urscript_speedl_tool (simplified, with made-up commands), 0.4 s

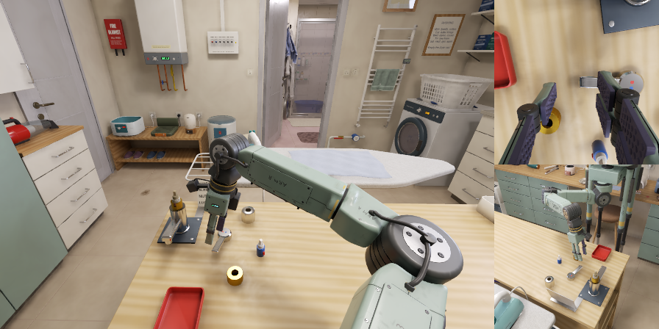R -92 437 466, -22 97 3, 18 1 98, 44. Camera 546, 0 45 89, 100 0 0

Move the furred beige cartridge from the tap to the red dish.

speedl(in_tool([0.201, 0.126, -0.069, 0.06, 0.58, -0.20]), a=5)
rq_move(162)
